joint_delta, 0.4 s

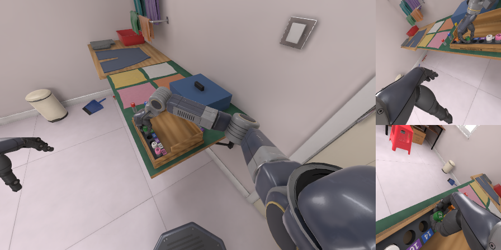R joints 14 71 -71 71 61 -63 6, 591 35 63, 0 0 -100, 70 72 0, 19, tips 15 29 124, 24 63 126, 6 64 125, -10 41 60, -21 40 54. L joints 83 74 -57 111 83 -89 4, 420 340 193, 0 -1 -100, -96 29 0, 96, tips 15 12 123, 21 -106 124, 4 -106 125, -13 -107 122, -28 -104 102. Torso joints 453. Base. Camera 110 -23 555, 66 -21 -72, -31 -95 0

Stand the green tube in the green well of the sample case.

R500500500500500500500509t500495500i500505500m500505500r500500501l500500500
